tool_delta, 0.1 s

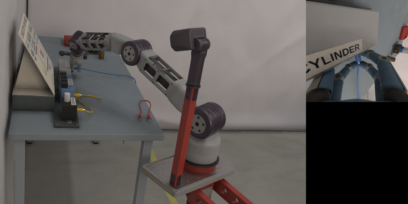R -330 699 2075, -11 77 63, -10 -64 76, 8, tips 18 -12 146, 18 13 146, -18 13 147, -18 -4 147. Base. Camera 1596, 5 38 93, 99 -13 0

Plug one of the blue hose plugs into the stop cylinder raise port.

R504500498500501500492t500518491i500475487m500471485r500527483 B500500500
